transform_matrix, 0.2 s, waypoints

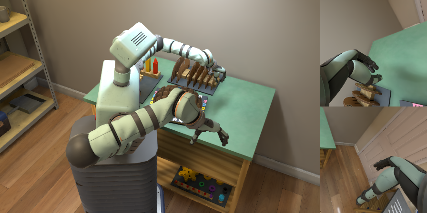R 335 -352 473, 0 0 -100, 100 0 0, 81, tips 13 -10 103, 18 89 104, 3 90 105. L 563 385 151, 5 1 -100, -96 -29 -5, 15, tips 13 -26 104, 17 -53 105, 3 -53 105. Base. Camera 154 -975 1190, 4 74 -67, 100 -5 0
right matrix: 0.000 1.000 -0.002 0.335 1.000 0.000 0.000 -0.352 0.000 -0.002 -1.000 0.473; gripper: 0.081; thumb: 0.013 -0.010 0.103; index: 0.018 0.089 0.104; middle: 0.003 0.090 0.105
left matrix: 0.292 -0.955 0.046 0.563 -0.956 -0.292 0.008 0.385 0.006 -0.046 -0.999 0.151; gripper: 0.015; thumb: 0.013 -0.026 0.104; index: 0.017 -0.053 0.105; middle: 0.003 -0.053 0.105
base: 0.000 0.000 0.000

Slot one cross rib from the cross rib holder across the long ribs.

right matrix: 0.000 1.000 -0.002 0.335 1.000 0.000 -0.001 -0.352 -0.001 -0.002 -1.000 0.473
left matrix: 0.147 -0.986 0.081 0.567 -0.989 -0.147 0.008 0.414 0.004 -0.081 -0.997 0.146; index: 0.017 -0.052 0.105
